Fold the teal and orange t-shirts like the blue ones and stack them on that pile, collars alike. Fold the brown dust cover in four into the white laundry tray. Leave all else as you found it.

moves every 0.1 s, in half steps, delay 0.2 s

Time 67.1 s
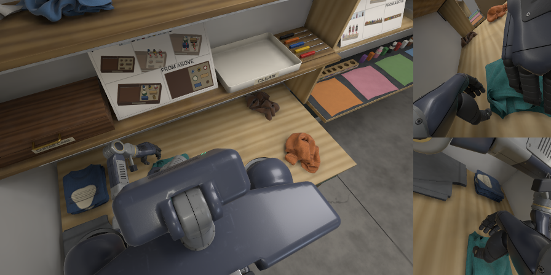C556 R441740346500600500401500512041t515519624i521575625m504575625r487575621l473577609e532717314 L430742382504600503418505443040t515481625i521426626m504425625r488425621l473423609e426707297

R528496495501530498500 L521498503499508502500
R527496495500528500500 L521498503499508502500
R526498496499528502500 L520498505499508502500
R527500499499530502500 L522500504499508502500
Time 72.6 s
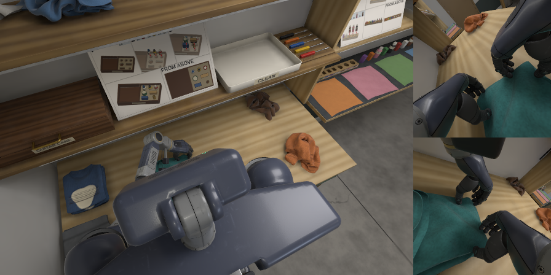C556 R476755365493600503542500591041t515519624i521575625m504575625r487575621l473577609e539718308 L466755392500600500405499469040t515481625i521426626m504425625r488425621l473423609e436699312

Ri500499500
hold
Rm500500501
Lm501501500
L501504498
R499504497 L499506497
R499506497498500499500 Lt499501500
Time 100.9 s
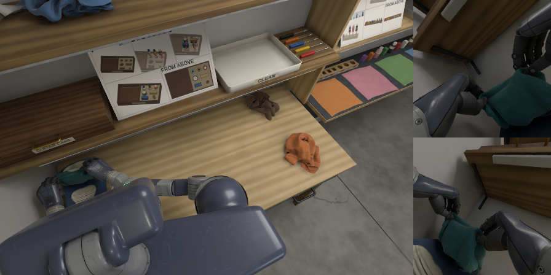C556 R362723359422554533453416526000t521547623i521563627m503555626r487549622l473551609e491706331 L334723346460553575525585453000t517453622i516439626m503446625r488450622l472448609e418718246

R518526466494500493500 L515526463491500496500
R518528464495500491500 L517526464491500496500
R518526464495500491500 L517528464492500494500
R518526464495500491500 L518528462492500494500
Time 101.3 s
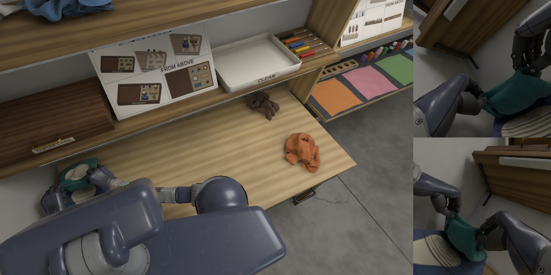C556 R365729352425558532450418529000t521547623i521563627m503555626r487549622l473551609e495710325 L337729339461557572527582449000t517453622i516439626m503446625r488450622l472448609e424717241

R518526464495500491500 L518526462491500496500
R518526466494500493500 L517526464491500496500
R517522468496500494500 L516524465493498497500
R516520470496500494500 L512522468493498497500
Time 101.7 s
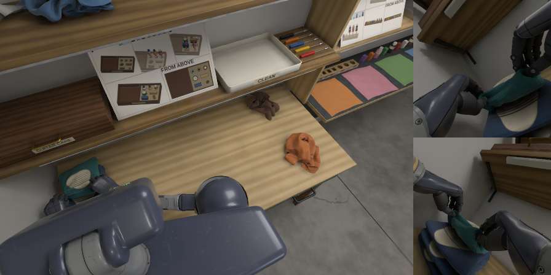C556 R369736344429564529444424532000t521547623i521563627m503555626r487549622l473551609e498713319 L341736331464564568530577443000t517453622i516439626m503446625r488450622l472448609e428715237

R513516477498500495500 L511518476495500497500
R509512484498500495500 L508512482495500498500
R506506492 L503508488
R504504495
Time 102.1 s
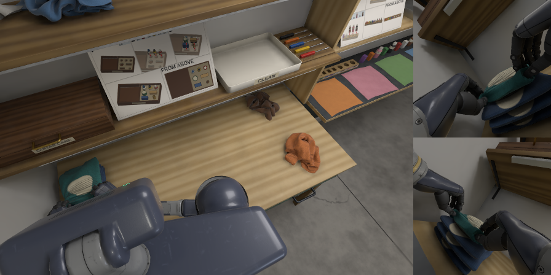C556 R372741337432568527440427534000t521547623i521563627m503555626r487549622l473551609e500715315 L344741325465568565532573440000t517453622i516439626m503446625r488450622l472448609e432714235

hold
hold
hold
hold
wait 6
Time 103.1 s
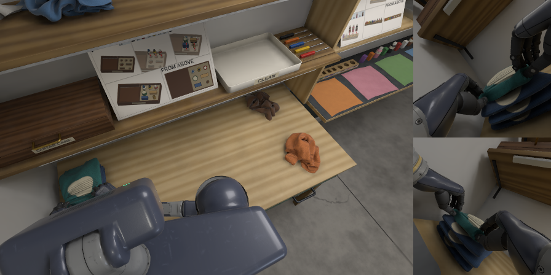C556 R373741337433569527440428534000t521547623i521563627m503555626r487549622l473551609e501715314 L345742324466569564532573439000t518453622i516438626m503446625r488450622l472448609e432714234

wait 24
R503504497 L503504495
R505504494 L501504494
R505504489 L502504492
R506504487 L502504492
R506504487 L501504489
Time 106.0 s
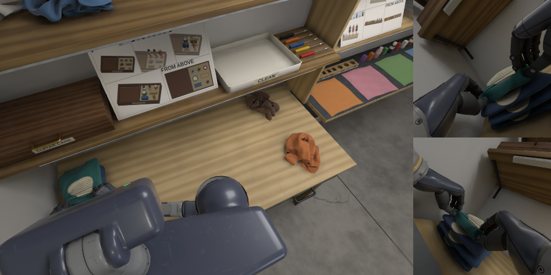C556 R373741336433569527440428534000t521547623i521563627m503555626r487549622l473551609e501715314 L345742323466569564532573439000t518453622i516438626m503446625r488450622l472448609e433714234

R506506487 L501506489
R506506487
R505504489 L502504492
hold
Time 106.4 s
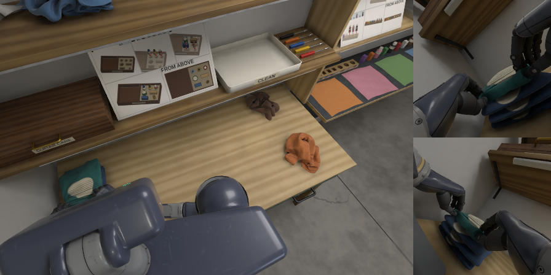C556 R373742334433569527440428534000t521547623i521563627m503555626r487549622l473551609e501715313 L345742323466569564532573439000t518453622i516438626m503446625r488450622l472448609e433713234

hold
hold
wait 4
R501498498500500500500 L501498498500500500500
hold
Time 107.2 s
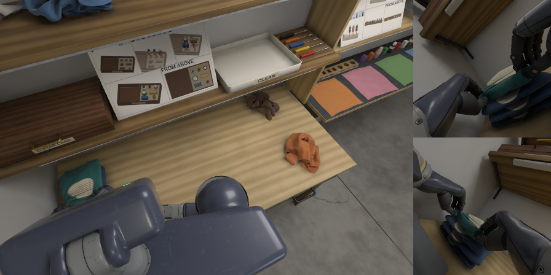C556 R374742334433569527440428534000t521547623i521563627m503555626r487549622l473551609e502715312 L345742322466569564532573439000t518453622i516438626m503446625r488450622l472448609e433713234

hold
hold
R501498498500500500500 L501498498500500500500
hold
R503500499
